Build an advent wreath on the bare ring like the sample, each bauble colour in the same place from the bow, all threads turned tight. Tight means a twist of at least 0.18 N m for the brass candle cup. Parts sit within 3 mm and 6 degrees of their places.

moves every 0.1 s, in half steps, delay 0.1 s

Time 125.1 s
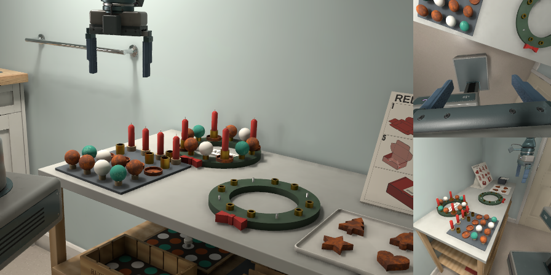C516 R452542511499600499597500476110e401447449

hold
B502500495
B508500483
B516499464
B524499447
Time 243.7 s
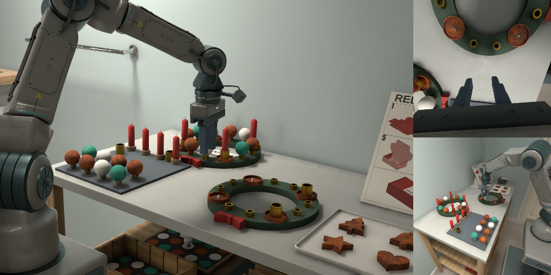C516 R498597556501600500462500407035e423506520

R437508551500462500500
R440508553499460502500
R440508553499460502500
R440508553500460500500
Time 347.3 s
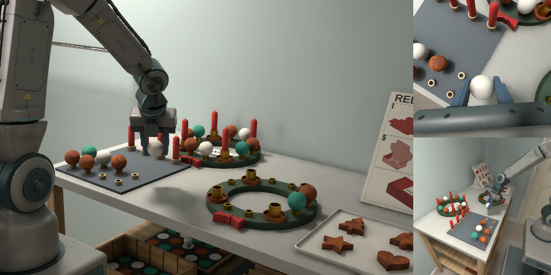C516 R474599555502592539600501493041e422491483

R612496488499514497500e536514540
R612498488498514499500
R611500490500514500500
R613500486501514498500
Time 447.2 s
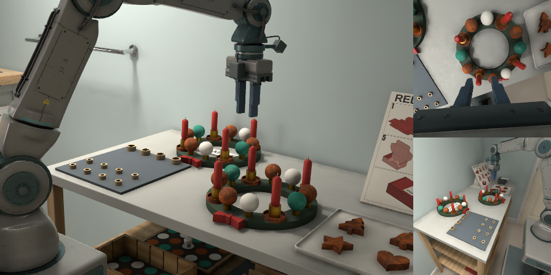C516 R522566525500600500559500420065e443497486

R483510443499500502540
R490514466500500500536
R498510485
hold
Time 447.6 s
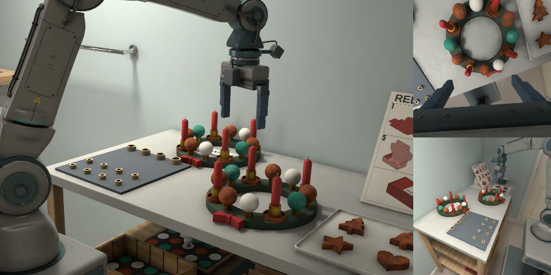C516 R519568517500600501559500420109e439495482

hold
hold
hold
hold
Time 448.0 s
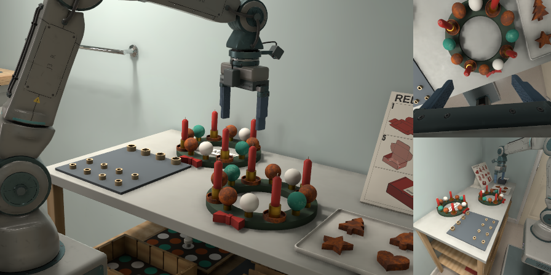C516 R519568517500600500559500420109e439495482

hold
hold
hold
hold
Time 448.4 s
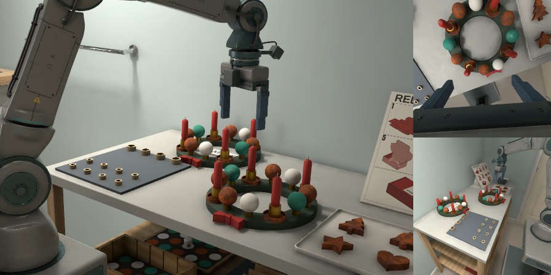C516 R520568517500600500559500420109e439495482

hold
hold
hold
hold
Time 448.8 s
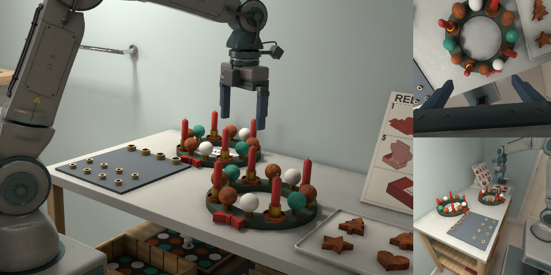C516 R520568517500600500559500420109e439495482

done
